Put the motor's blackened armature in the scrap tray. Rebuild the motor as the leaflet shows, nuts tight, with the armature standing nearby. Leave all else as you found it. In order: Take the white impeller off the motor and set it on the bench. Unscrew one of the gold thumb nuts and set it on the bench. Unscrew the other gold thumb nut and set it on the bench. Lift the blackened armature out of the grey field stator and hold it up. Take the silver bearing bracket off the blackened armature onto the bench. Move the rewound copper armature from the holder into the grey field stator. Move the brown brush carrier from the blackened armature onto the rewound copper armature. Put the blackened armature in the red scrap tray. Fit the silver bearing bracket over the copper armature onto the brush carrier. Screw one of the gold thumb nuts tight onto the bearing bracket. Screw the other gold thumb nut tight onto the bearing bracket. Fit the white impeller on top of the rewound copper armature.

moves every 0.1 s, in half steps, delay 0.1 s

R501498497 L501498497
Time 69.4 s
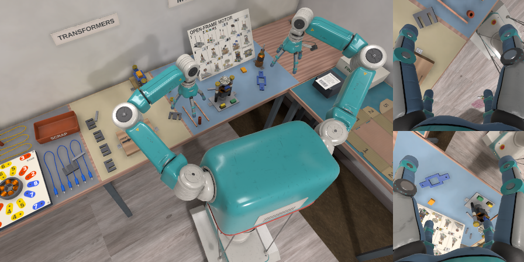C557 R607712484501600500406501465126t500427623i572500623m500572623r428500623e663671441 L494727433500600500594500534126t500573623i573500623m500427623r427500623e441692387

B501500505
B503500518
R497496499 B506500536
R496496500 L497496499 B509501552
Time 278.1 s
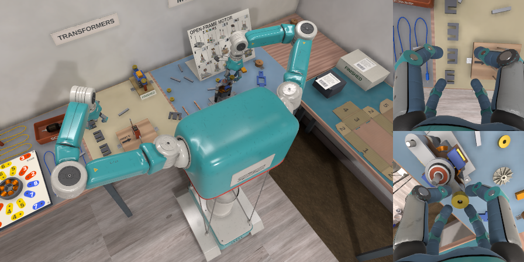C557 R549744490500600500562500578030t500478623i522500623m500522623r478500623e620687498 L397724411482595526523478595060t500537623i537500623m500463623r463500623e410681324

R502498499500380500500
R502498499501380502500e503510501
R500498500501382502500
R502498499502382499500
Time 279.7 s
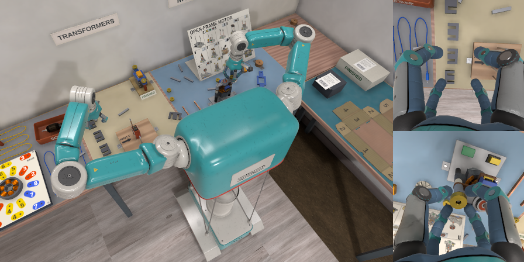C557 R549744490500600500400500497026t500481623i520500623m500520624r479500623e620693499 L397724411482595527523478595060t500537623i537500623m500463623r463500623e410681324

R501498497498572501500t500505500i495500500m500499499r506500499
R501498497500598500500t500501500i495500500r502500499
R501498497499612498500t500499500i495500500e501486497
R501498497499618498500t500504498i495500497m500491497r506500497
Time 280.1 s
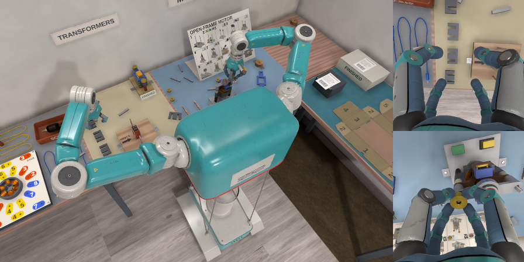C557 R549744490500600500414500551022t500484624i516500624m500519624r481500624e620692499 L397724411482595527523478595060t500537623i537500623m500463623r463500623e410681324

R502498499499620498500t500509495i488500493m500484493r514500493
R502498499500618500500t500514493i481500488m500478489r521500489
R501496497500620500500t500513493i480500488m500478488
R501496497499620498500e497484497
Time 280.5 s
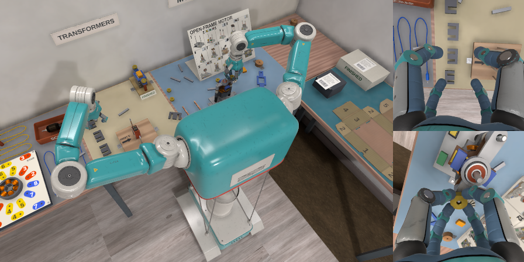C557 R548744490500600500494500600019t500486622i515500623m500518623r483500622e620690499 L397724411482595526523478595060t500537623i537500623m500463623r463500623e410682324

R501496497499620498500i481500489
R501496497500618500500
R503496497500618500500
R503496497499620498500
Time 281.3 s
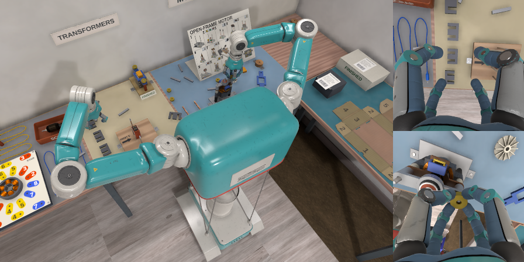C557 R548744490500600500600500498018t500485623i515500623m500517623r483500622e620685498 L397724411482595526523478595060t500537623i537500623m500463623r463500623e410681324

R502496495499618498500
R502494495499618498500e500484496
R500494496500618500500
R500494496500620500500
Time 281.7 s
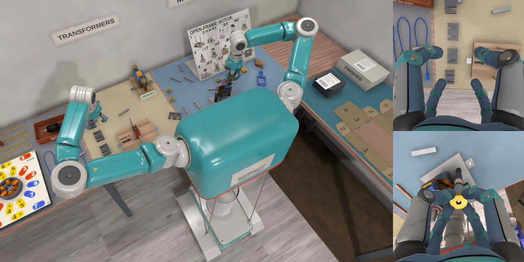C557 R549744491500600500563500422018t500485623i515500623m500517623r483500623e620683497 L397724411482595526523478595060t500537623i537500623m500463623r463500623e410681324

R500494496498620501500m501479489
R500494496498618501500m501479489e500488496
R500494496500618500500i481500490m501479489
R500494496500620500500m502479489
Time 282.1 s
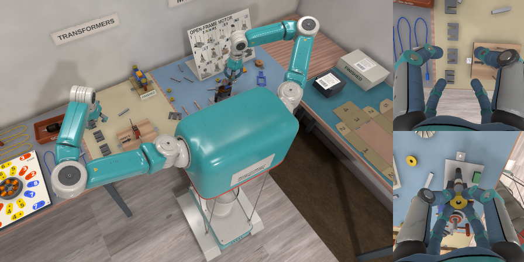C557 R549744490500600500481500402018t500485623i515500623m500517623r483500623e620681496 L397724411482595526523478595060t500537623i537500623m500463623r463500623e410681324

R501494497500618500500m502479488e500484494
R501494497498608501500m502479488
R501494497500590500500t500511494i484500492m502481490r516500492
R501494497500554500500t500509496i488500494m502484493r514500494
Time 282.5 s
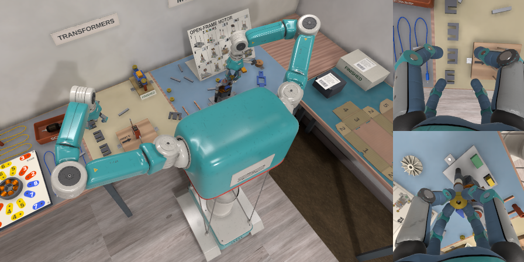C557 R549744490500600500415500447018t500485623i515500623m500517623r483500623e620678495 L397724411482595526523478595060t500537623i537500623m500463623r463500623e410682324

Rm502484492
Rm502484492
R499494498500500500500m502484492
Rt500507497i490500496m502487494r511500495
R499496498500498500500t500502499i497500499m501496499r504500499
R499496498500490500500t500499500i501500500m500501500r499500500
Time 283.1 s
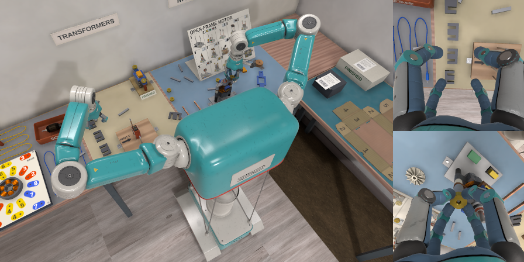C557 R549744490500600500408500461019t500485623i515500623m500517624r483500623e620677495 L397724411482595527523478595060t500537623i537500623m500463623r463500623e410682324

R501496497500460500500t500498500i502500500m500502500r498500500
R500496500500428500500t500497499i503500499m500503499r497500499
R500498500500402500500t500496499i504500499m500504499r496500499e499504503
R500498500501388502500m500504500
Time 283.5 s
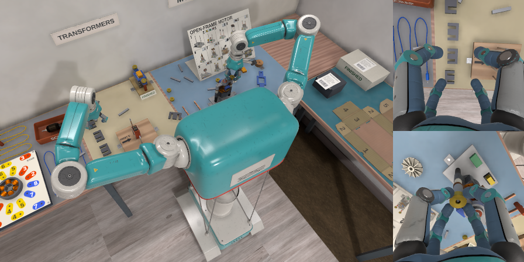C557 R549744490500600500422500437024t500482623i518500623m500519624r480500624e620679495 L397724411482595527523478595060t500537623i537500623m500463623r463500623e410682324

R499498498501382502500t500498500i503500500m500502500r498500500
R502498499500382500500
R500498500503382501500t500499500
R499498498501380502500e499508503
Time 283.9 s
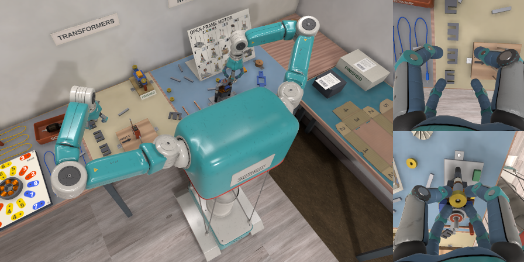C557 R549744490500600499495499400030t500479623i521500623m500522623r477500623e620681496 L397724411482595527523478595060t500537623i537500623m500463623r463500623e410681324

R499496496501380502500
R499496498501380502500t500500501
R500500496500380500500r498500501
R501498497502380499500e499506503
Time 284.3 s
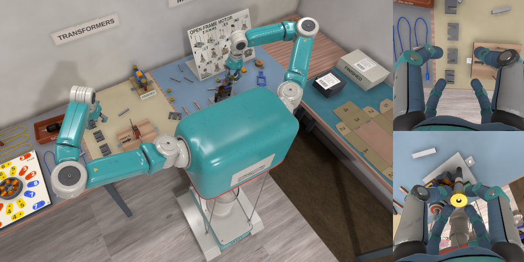C557 R548744490500600499574500433031t500478623i521500623m500522623r479500623e620683497 L397724411482595527523478595060t500537623i537500623m500463623r463500623e410681324

R499498498503382501500
R501496497501380502500
R501498497501380502500
R502498499501382502500
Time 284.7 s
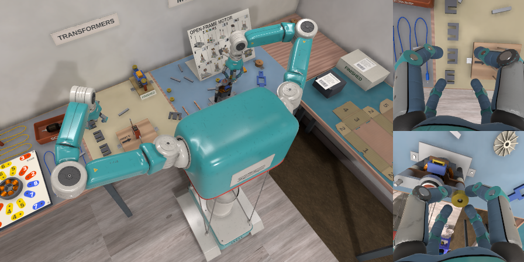C557 R548744490500600500599500514030t500478624i521500623m500522623r478500623e620685498 L397724411482595527523478595060t500537623i537500623m500463623r463500623e410681324

R501498497500382500500e499508503
R501496497500380500500
R502496499501380502500
R502498499501380502500e503508501
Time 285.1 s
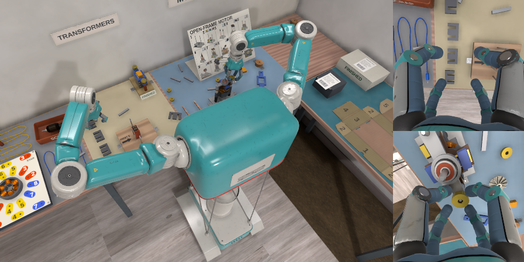C557 R549744490500600499553500585030t500478624i521500623m500522623r478500623e620688498 L397724411482595527523478595060t500537623i537500623m500463623r463500623e410681324

R502498499501380502500
R502496499501380502500
R502498499502382499500
R502498499502382499500e497510503
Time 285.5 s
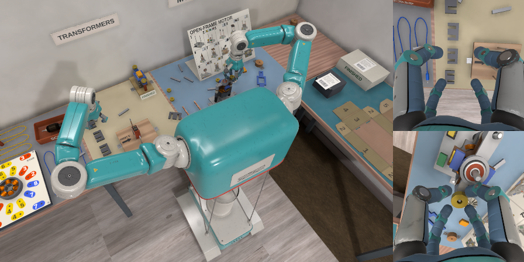C557 R549744490500600499468501595030t500478624i521500623m500522623r478500623e621690499 L397724411482595527523478595060t500537623i537500623m500463623r463500623e410681324

R499498498501380502500i502500501
R500498500501382502500e498506501
R502498499500392500500i501500500
R502498499500412500500
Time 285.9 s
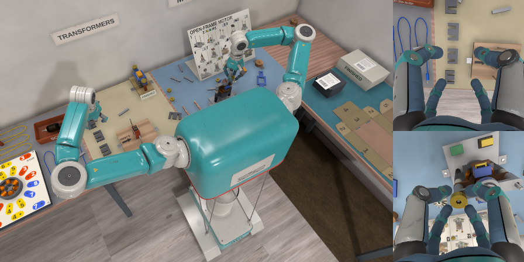C557 R549744490500600500407500537030t500478624i522500623m500522623r478500623e620692499 L397724411482595527523478595060t500537623i537500623m500463623r463500623e410681324

R500498500501446502500
hold
hold
hold
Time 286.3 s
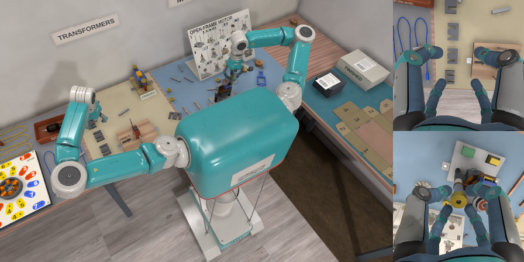C557 R549744490500600500400500495030t500478624i522500623m500522623r478500623e621693499 L397724411482595527523478595060t500537623i537500623m500463623r463500623e410681324

R501498497499502498500t500506500i495500500m500495500r505500500
R501498497501510497500
R499498498502540499500t500506500m500495500r506500500
R499496498500572500500t500506500i495500500m500494500
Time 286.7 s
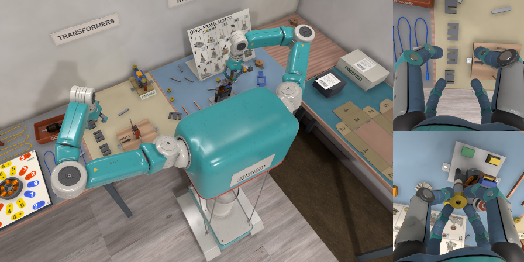C557 R549744490501600500400501501023t500483624i519500623m500519624r481500624e620693499 L397724411482595527523478595060t500537623i537500623m500463623r463500623e410681324

R501496497500598500500t500501499i495500500m500500499r501500499e501488497
R501498497500612500500i495500500m500500499
R501498497500618500500t500505497i497500498m500493497r506500497
R501498497499620498500t500511496i491500495m500485494r514500494e499488498
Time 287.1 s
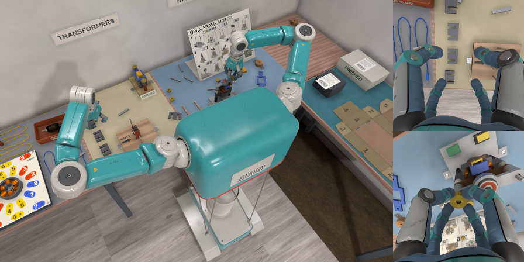C557 R549744490500600500427500568022t500484623i516500624m500520624r481500624e620691499 L397724411482595527523478595060t500537623i537500623m500463623r463500623e410681324

R501498497499620498500t500513495i486500492m500480492r519500492
R501498497500620500500t500513494i483500491m500479490r519500491
R501498497500618500500t500514493i481500490m500477488r520500490
R501498497500620500500t500515492i480500489m500476487r520500489e499486496
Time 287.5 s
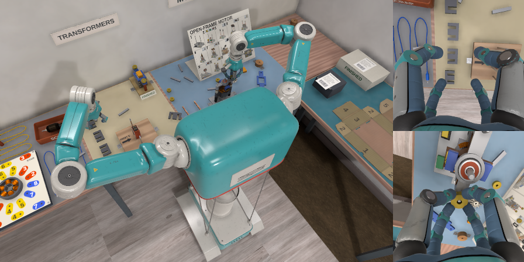C557 R548744490500600500506500600018t500486623i516500623m500518624r483500623e620689499 L397724411482595526523478595060t500537623i537500623m500463623r463500623e410681324

R501498497500620500500
R501496497500620500500m500477488
R501496497500618500500
R501498497499620498500e497484497
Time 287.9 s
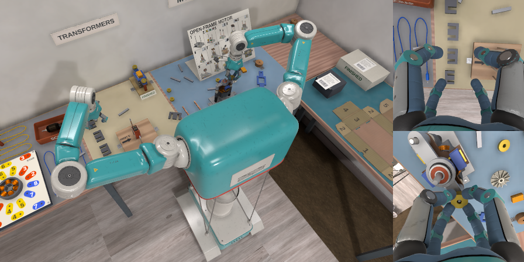C557 R548744490500600500580500560018t500486623i516500623m500518624r484500623e620687498 L397724411482595526523478595060t500537623i537500623m500463623r463500623e410682324

R503498497499620498500
R503496497500618500500
R503496497500618500500
R503498497500620500500
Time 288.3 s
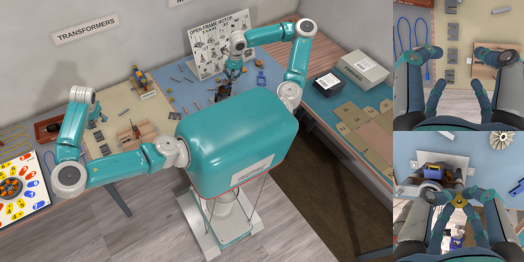C557 R548744490501600500597500477018t500486624i516500623m500518624r484500623e619684498 L397724411482595526523478595060t500537623i537500623m500463623r463500623e410681324

R503498497500620500500e500486496
R502496495500620500500
R502496495498620501500t500515492i480501489r519501490
R502498495498620501500
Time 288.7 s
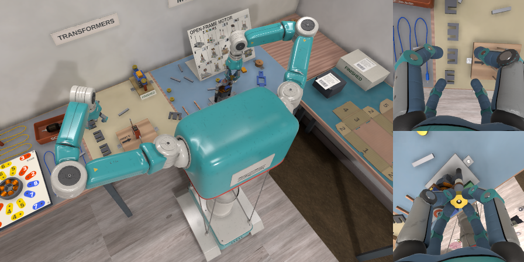C557 R549744491500600500544500410018t500486624i516500623m500517624r484500623e619682497 L397724411482595526523478595060t500537623i537500623m500463623r463500623e410681324

R500496496500618500500
R500496496499620498500e496482495
R500498496499618498500
R500496496500616500500
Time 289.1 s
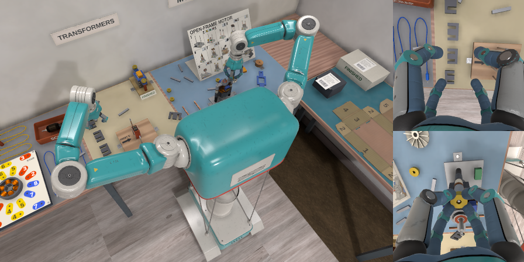C557 R549744491501600500459500409018t500486624i515500623m500518624r483500623e620680496 L397724411482595526523478595060t500537623i537500623m500463623r463500623e410681324

R500496496500608500500i481501489m501478488r520501490
R500498496500590500500i481501488m501478487r520501489
R499498496500554500500i481501488m501478487r520501489
R499496498i481501489m501478487r520501489
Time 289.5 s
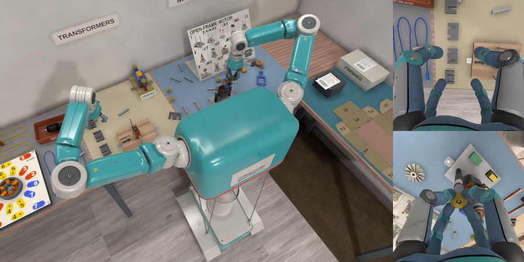C557 R549744490501600500409501458018t500486624i515500622m500517624r483500623e619678495 L397724411482595526523478595060t500537623i537500623m500463623r463500623e410681324

Ri481501489m501478488r520501489
R499496498500500500500i481501489m501478488r520501489
Ri481501489m501478488r520501489
Ri481501489m501478488r520501489
Rt500511494i485501492m501483491r516501492
R499496498500498500500t500504499i495500498m500494498r506500498
R499496498500490500500t500499500i501500500m500501500r499500500
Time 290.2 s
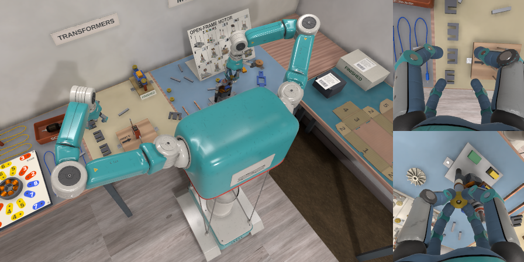C557 R549744490501600500408501461019t500486624i515500623m500518624r483500624e619678495 L397724411482595527523478595060t500537623i537500623m500463623r463500623e410681324

R499498498500462500500t500498500i502500500m500502500r498500500
R499498498500428500500t500497499i503500499m500503499r497500499
R500498500500404500500t500496499i504500499m500504499r496500499e501506502
R500498500499390503500t500494499i505500500r495500499
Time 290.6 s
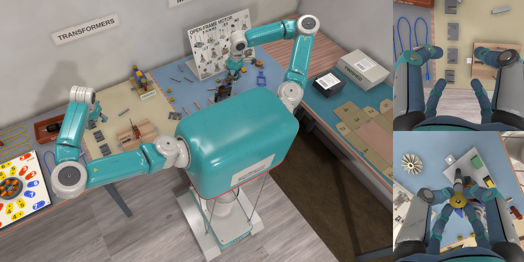C557 R549744490501600500428501431024t500482624i518500622m500520623r480500624e619679496 L397724411482595527523478595060t500537623i537500623m500463623r463500623e410681324

R499498498499384503500i503500501m500502500r498500500
R499498498500382500500t500498500i502500501
R500498500502382499500e497506503
R499498498500382500500r501500500
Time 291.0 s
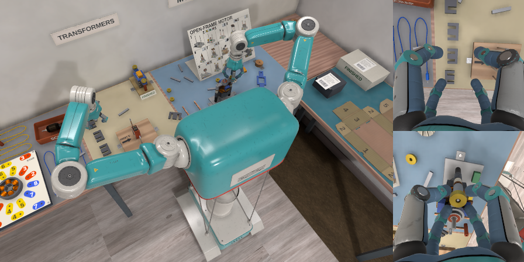C557 R549744490501600500505500400032t500477623i522500623m500523623r477500623e620681496 L397724411482595527523478595060t500537623i537500623m500463623r463500623e410682324

R499496498501382502500
R499498498501382502500
R500498496500382500500r497500501e499508503
R500496496500382500500
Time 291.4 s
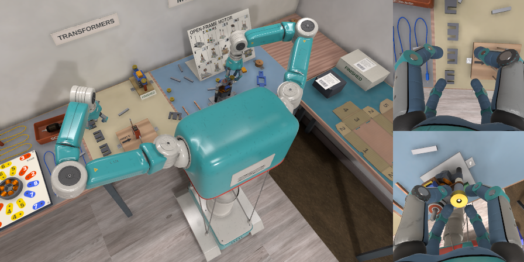C557 R548744490500600500579500439031t500478623i522500623m500523623r479500623e620683497 L397724411482595527523478595060t500537623i537500623m500463623r463500623e410681324

R501498497500384500500
R501498497501382502500
R502498499501382502500e498506501
R502498499500382500500
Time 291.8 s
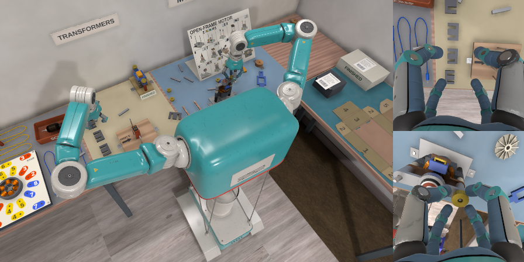C557 R548744490500600500598500520031t500478623i522500623m500523623r478500623e620686498 L397724411482595527523478595060t500537623i537500623m500463623r463500623e410682324

R501496497500382500500
R501498497501384502500
R502498499501382502500e503508501
R502498499500382500500
